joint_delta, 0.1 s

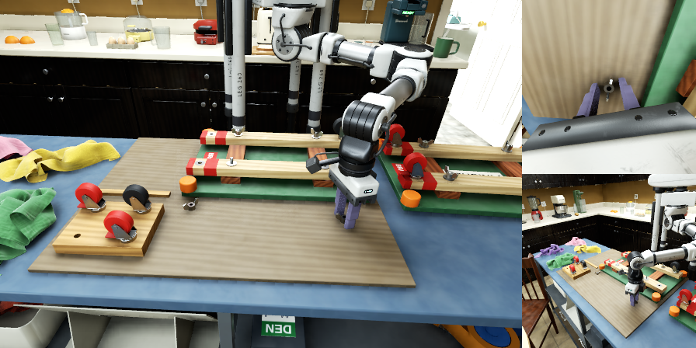R joints -46 87 95 97 93 86 35, 770 -27 823, 1 0 -100, -100 -5 -1, 36. Torso joints 613. Base. Camera 1240 -329 1263, -82 19 -54, 22 98 2

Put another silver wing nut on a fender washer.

R500500500500500500500464 B500500500
